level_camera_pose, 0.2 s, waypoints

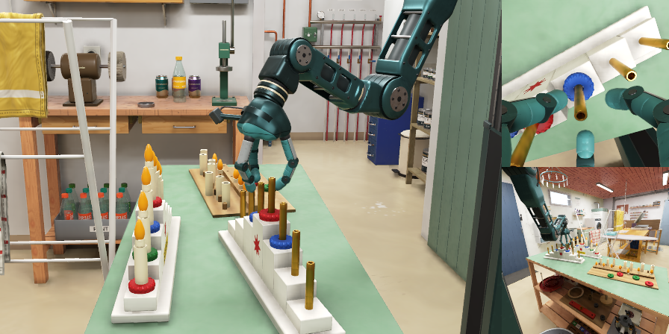R 23 304 1050, -3 100 8, 66 -4 75, 44, tips 0 -28 152, 27 15 152, -27 16 152. Base. Camera 479, 0 25 97, 100 -1 0
R506576512497600508566496575044t500500500i500500500m500500500 B500500500

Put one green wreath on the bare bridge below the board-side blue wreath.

R506568519497600509566495575057t500492500i506503500m494503500
